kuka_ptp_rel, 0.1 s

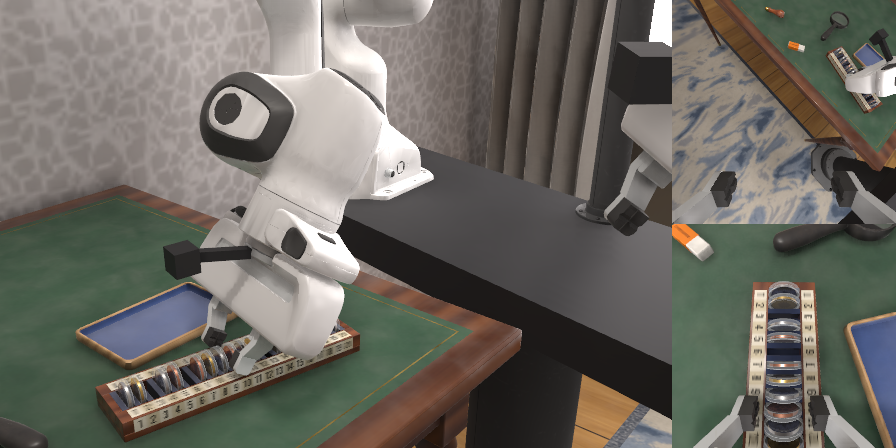R joints 32 38 8 111 -81 26 -67, 559 46 37, 55 -3 -84, -5 -100 1, 43. L joints -27 -22 12 155 59 41 91, 486 424 253, 44 -39 -81, -52 -84 13, 80. Camera 882 616 435, -58 -72 -38, -78 63 0

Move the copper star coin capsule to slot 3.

R: PTP_REL {A1 -0.10, A2 -1.23, A3 0.37, A4 0.90, A5 0.79, A6 0.28, A7 -0.63}
